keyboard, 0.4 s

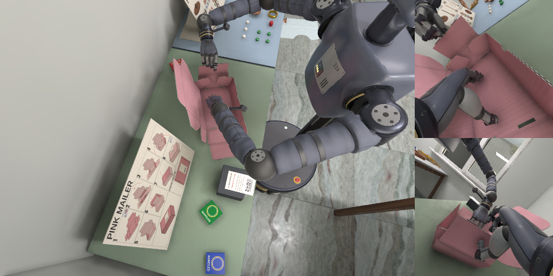R 36 843 701, 8 83 -56, 13 -56 -82, 31, tips 15 15 107, 16 79 108, 6 44 74, -10 40 66, -21 39 60. L 55 958 545, -2 100 3, 11 3 -99, 96, tips 16 10 122, 21 -106 124, 4 -105 126, -12 -107 122, -28 -104 102. Base. Camera 973, 1 92 39, 100 -1 0

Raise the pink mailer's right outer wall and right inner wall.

R> a19 r14 w70 i12 j2 x1 thumb 1 0 0 L> middle -1 -2 -2
